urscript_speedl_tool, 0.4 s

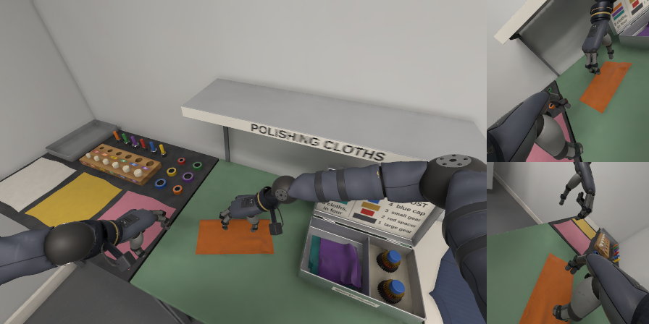R -12 609 353, -8 100 2, -99 -8 13, 70, tips 15 4 124, 24 89 125, 6 90 125, -10 41 66, -21 39 60. L -242 548 282, 4 100 8, -43 9 -90, 70, tips 15 -4 124, 24 -90 125, 6 -89 125, -10 -41 66, -21 -39 60. Head 0 43. Camera 721, 0 68 73, 100 0 0

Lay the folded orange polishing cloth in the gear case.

speedl(in_tool([-0.016, 0.029, 0.003, 0.02, 0.04, -0.22]), a=5) # right
rq_move(68) # right
set_thumb([0.000, 0.000, 0.000]) # right
set_index([0.000, 0.000, 0.000]) # right
set_middle([0.000, 0.000, 0.000]) # right
set_ring([0.000, 0.000, 0.000]) # right
set_little([0.000, 0.000, 0.000]) # right
speedl(in_tool([0.000, 0.000, 0.000, 0.00, 0.00, 0.00]), a=5) # left
rq_move(68) # left
set_thumb([0.000, 0.000, 0.000]) # left
set_index([0.000, 0.000, 0.000]) # left
set_middle([0.000, 0.000, 0.000]) # left
set_ring([0.000, 0.000, 0.000]) # left
set_little([0.000, 0.000, 0.000]) # left
set_head([0.00, 0.00])
